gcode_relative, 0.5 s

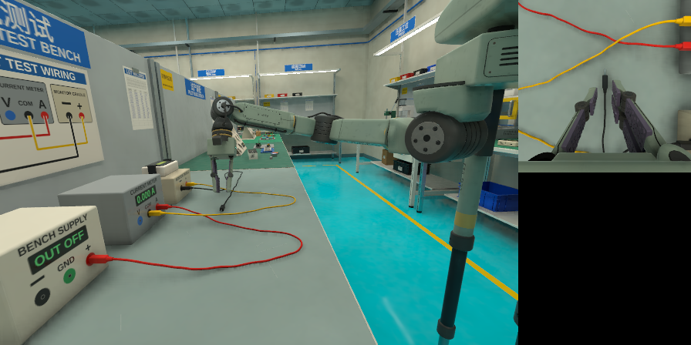R 777 -10 67, -10 35 -93, 96 28 0, 24. Base. Camera 441 621 265, 32 -92 -22, -95 -31 -5

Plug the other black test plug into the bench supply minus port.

G91 G1 X-1.7 Y7.2 Z-29.3 A0.0 B0.0 C0.5 S24.1
